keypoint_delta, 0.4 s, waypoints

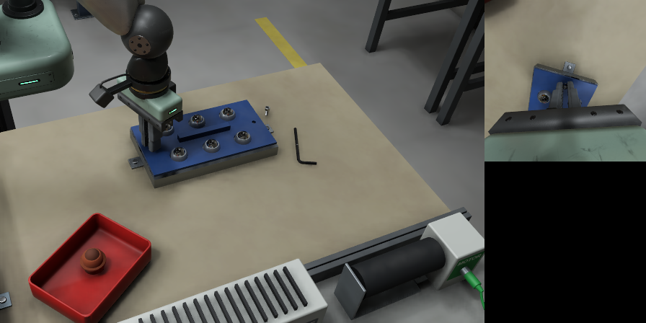R -94 705 723, 1 100 0, -73 1 68, 9. Camera 751, 7 71 70, 100 -9 0

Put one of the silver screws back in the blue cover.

R500500500476500499519500500
